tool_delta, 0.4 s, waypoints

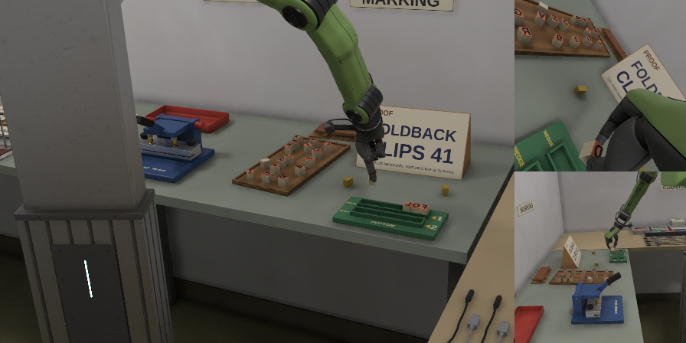R 221 719 1570, 19 98 -10, 9 9 99, 9, tips 15 30 124, 16 62 125, 7 45 63, -10 43 56. Base. Camera 813, -3 41 91, 100 6 0

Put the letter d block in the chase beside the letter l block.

R501501500500500500491t501512497i502489497m500500500r500500500 B500500434
